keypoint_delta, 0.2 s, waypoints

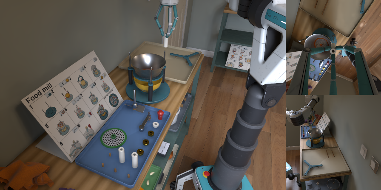R 120 408 1030, 0 100 0, 91 0 -41, 17, tips 0 -15 199, 13 7 199, -13 7 199. Base. Camera 717, 0 61 79, 100 -1 0

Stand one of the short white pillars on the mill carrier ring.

R501507500514500497486501509t500505499i494496498m505497498 B500500500
